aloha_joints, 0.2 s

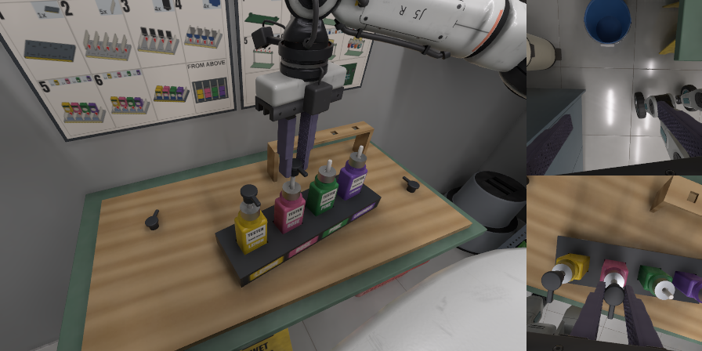R joints 113 59 -93 111 -73 101 53, 402 -273 225, -1 0 -100, 1 -100 0, 27. L joints 126 102 -122 143 -92 97 -137, 250 360 98, 0 0 -100, 0 -100 0, 128. Torso joints 390. Base. Head -32 42. Camera 141 -44 506, 63 -40 -67, -53 -85 0
[2.198, 1.776, -2.131, 2.494, -1.599, 1.700, -2.391, 1.00, 1.966, 1.030, -1.629, 1.939, -1.271, 1.765, 0.919, 0.21, 0.390, 0.000, 0.000, 0.000, -0.559, 0.729]

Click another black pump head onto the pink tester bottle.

[2.198, 1.777, -2.131, 2.494, -1.598, 1.700, -2.391, 1.00, 1.960, 1.038, -1.630, 1.946, -1.278, 1.755, 0.917, 0.11, 0.390, 0.000, 0.000, 0.000, -0.558, 0.729]
